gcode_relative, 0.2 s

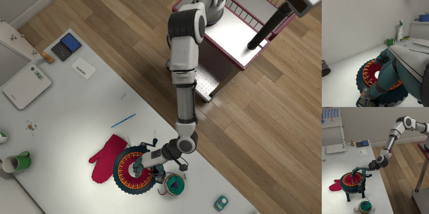R 1060 265 212, 58 34 -74, 63 -77 14, 78, tips 13 0 124, 21 92 126, 4 93 125, -12 94 122. Camera 937 217 1047, -13 -13 -98, -70 71 0

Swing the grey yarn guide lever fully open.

G91 G1 X2.5 Y2.4 Z-0.3 A0.0 B0.0 C0.0 S79.1
